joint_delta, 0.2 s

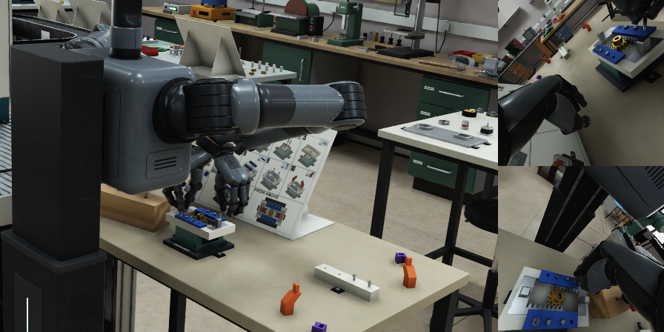R joints 84 42 -98 111 -56 61 86, 258 29 108, -1 1 -100, -94 33 1, 0, tips 18 41 123, 24 55 126, 6 57 125, -13 41 61. L joints 78 64 -98 120 106 -31 -40, 445 60 46, 0 0 -100, 9 100 0, 19, tips 17 -29 123, 25 -64 125, 6 -64 125, -13 -41 67. Torso joints 702. Base. Camera -892 -1221 734, 71 64 -29, 69 -72 8

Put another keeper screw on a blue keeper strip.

R495495495494495496496500t501505498i500498499m500496499r500500500 L500500500500500500500501t500500500i500499500m500500500r500500500 B500500500
